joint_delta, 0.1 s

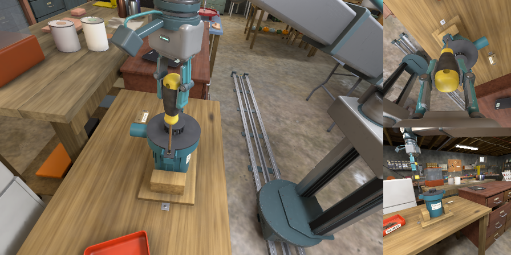R joints -19 108 190 190 0 -108 140, 805 259 403, 0 0 -100, 86 -52 0, 34. Torso joints 674. Base. Camera 777 561 607, -4 -73 -69, -99 -5 11

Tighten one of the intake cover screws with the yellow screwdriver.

R500501500500500499488466 B500500500
